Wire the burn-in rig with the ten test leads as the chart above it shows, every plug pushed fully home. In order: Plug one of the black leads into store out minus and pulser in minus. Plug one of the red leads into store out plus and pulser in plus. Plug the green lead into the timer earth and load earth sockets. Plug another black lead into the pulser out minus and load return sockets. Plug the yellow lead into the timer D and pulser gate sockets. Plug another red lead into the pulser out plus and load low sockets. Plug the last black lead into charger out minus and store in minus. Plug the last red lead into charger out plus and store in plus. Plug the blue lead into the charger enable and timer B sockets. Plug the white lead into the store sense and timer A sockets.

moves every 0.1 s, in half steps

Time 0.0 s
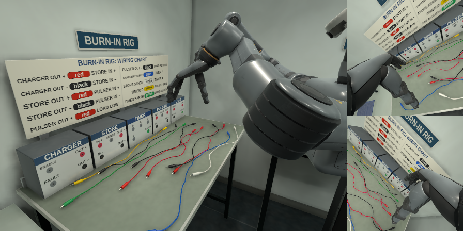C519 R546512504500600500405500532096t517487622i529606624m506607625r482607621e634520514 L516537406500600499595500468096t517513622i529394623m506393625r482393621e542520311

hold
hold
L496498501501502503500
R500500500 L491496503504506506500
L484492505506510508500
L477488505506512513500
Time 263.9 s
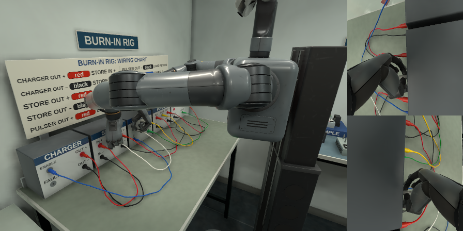C519 R453599472448582474575558533000t514538606i525557608m506545563r486543556e528522521 L436599443500578562491438578000t514462606i525443608m506455563r486457557e474521362

R484496510504502499500 L484494511505500497500
R482498509482500511500 L485496512484500511500t507482489i499520486
R483500513471500518500 L484498516473500518500
R482500515473500516500 L484498518473502516500
R482500515485500512500 L483498513484502510500
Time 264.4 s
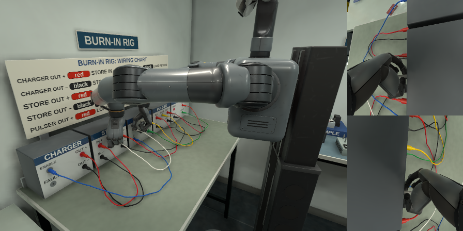C519 R453598472441572463569568522000t514538606i525557608m506545563r486543556e533524525 L435599443493587549497451587000t513460605i525442608m506455563r486457557e474519368

Rt507518489i499480486 L484498511494500504500
hold
hold
R492500506t506514492i499484490 L492498506t506487493i499516491
R500500500t502505498i500494497 L500500500t502495498i499506497e501486490
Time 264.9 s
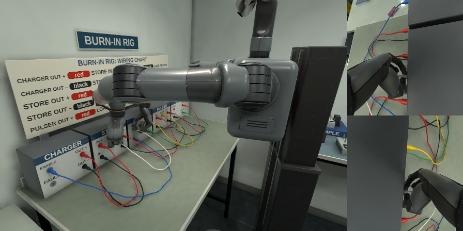C519 R453598472440571463568570522000t514538606i525557608m506545563r486543556e534525527 L435599442491587548497451587000t513461605i525442608m506455563r486457557e474518368

R503500499t500499500i500501500 Lt500501500i500499500
Rt500499500 L499500502
Rt500499500i500502500 Lt500502500i500499500
R501500498t500498499i500502499 L499500502t500502500i500499500
R503496497t501494500i500505500m500500502r500499502 L504496499t501507501i501495500m500500502r500501501
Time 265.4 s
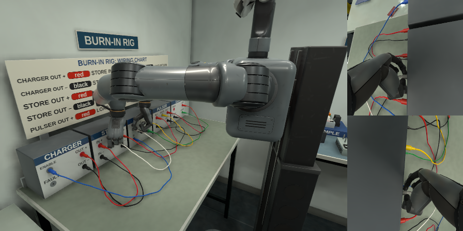C519 R454598472440570462568570522001t513535606i525560608m506545563r486543556e535524527 L435599443492587548497452587000t513464606i525439609m506455563r486457557e474516368

R510490495t503490501i501509500m500500506r500499505 L509490497500502500500t503511501i501492500m500500506r500501505
R523484487502496501500t503492501i501506500m500498507r500499506 L523482487499504502500i501492500m500502507r500503507
R536478480505494504500i500503500m500499507r500499505 L537478478501508504500t503505501i500497500m500501507r500502507
R547476473507492504500m500500506r500499505 L545476471500510506500i500501500m500500505r500501505
R550478470509490505500r500499504 L548478470497512508500m500499504
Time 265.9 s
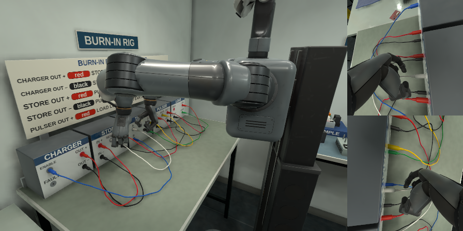C519 R462593466440570462565571528013t516526607i526567609m506544573r487541564e538521529 L444593437491587549505452587013t517474607i526433608m506456573r487460566e475511360

R542486474509490505500r500499503 L542484476498512506500
R528492484506492502500t501500500m500500501 L529492482499508504500
R513496492502496501500r500500501 L515496492
L504500499498502499500
R500500500 L500500500
